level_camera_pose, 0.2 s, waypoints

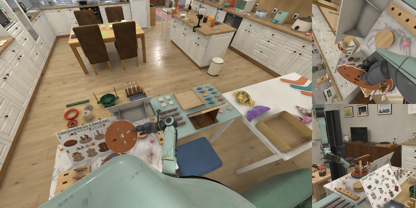R -149 757 396, -94 -6 -33, -21 88 43, 3, tips 20 52 147, 30 74 149, 9 75 147, -14 52 67. Base. Head 54 50. Camera 1038, 0 77 64, 100 0 0
R463689349406494467479588543003t500500500i500500500m500500500r500500500 B500500500 E500500

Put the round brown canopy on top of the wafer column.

R461689347404485476480596520000t506529486i498484494m499487495
